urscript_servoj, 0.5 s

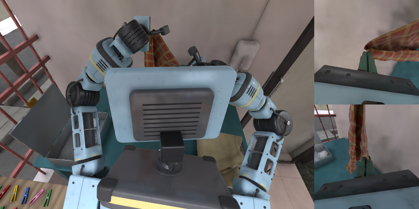R joints 149 27 -64 100 76 -69 14, 566 0 1168, 68 60 -42, 73 -55 41, 2. L joints 159 22 -58 83 52 -97 -41, 603 141 1302, 95 -1 -31, -31 -1 -95, 2. Torso joints 230. Base. Camera -32 17 1569, 67 8 -74, 14 -99 2
servoj([2.5978, 0.4727, -1.1085, 1.7481, 1.3287, -1.2120, 0.2370]) # right
rq_move(250) # right
servoj([2.7828, 0.3864, -1.0087, 1.4531, 0.9069, -1.7005, -0.7242]) # left
rq_move(250) # left
set_torso([0.230])
set_base([0.000, 0.000, 0.0000])

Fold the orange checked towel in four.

servoj([2.7272, 0.4370, -1.1411, 1.6716, 1.3043, -1.3411, 0.0962]) # right
rq_move(255) # right
servoj([2.7953, 0.3946, -1.0070, 1.4415, 0.8988, -1.6870, -0.7546]) # left
rq_move(255) # left
